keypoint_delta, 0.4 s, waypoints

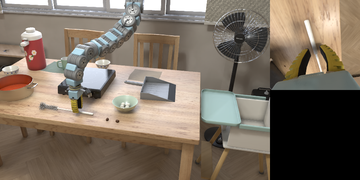R -321 791 1273, 0 100 0, -21 0 -98, 33. Base. Camera 819, 0 46 89, 100 0 0

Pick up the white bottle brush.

R500526501498500495500500504 B500500500
